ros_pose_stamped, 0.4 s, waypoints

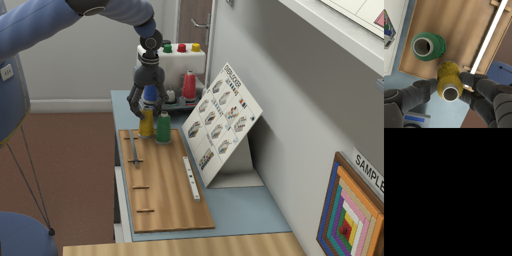R 639 -31 101, -1 0 -100, -87 -49 1, 30, tips 0 -26 175, 15 27 177, -15 27 177. Base. Camera 786 -1751 905, 1 90 -45, 100 3 8
pose: {position: {x: 0.6389, y: -0.0309, z: 0.1006}, orientation: {x: 0.864, y: -0.504, z: -0.003, w: 0.002}}
gripper: {position: 0.0303}
thumb: {thumb_x: 0.0000, thumb_y: -0.0261, thumb_z: 0.1751}
index: {index_x: 0.0152, index_y: 0.0267, index_z: 0.1773}
middle: {middle_x: -0.0152, middle_y: 0.0268, middle_z: 0.1773}
base: {forward: 0.0000, left: 0.0000, turn_left: 0.000}

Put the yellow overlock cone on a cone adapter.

pose: {position: {x: 0.6389, y: -0.0309, z: 0.1406}, orientation: {x: 0.864, y: -0.504, z: -0.003, w: 0.001}}
gripper: {position: 0.0152}
thumb: {thumb_x: 0.0000, thumb_y: -0.0067, thumb_z: 0.1683}
index: {index_x: 0.0152, index_y: 0.0107, index_z: 0.1723}
middle: {middle_x: -0.0152, middle_y: 0.0103, middle_z: 0.1723}
base: {forward: 0.0001, left: 0.0003, turn_left: -0.001}
